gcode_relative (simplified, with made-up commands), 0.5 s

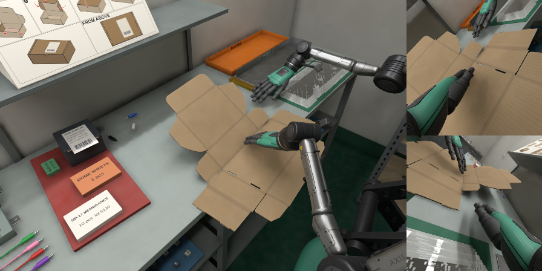R 545 -346 790, 7 14 -99, 42 89 16, 30, tips 55 104 74, 27 144 96, 5 153 102, -18 145 98, -40 123 85. L 413 -14 812, -2 1 -100, -87 50 2, 26, tips 55 -104 74, 27 -143 97, 3 -146 109, -18 -145 97, -40 -123 85. Base. Camera 242 602 1470, 43 -61 -67, -83 -55 -3

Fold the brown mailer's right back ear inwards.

T1 G91 G1 X-4.3 Y-0.9 Z0.7 A-0.8 B0.4 C0.0 S29.8
T2 G91 G1 X3.4 Y47.9 Z-24.5 A-0.1 B-0.2 C-1.7 S29.1
T2 M100 (middle) 0.7 -3.3 -3.5
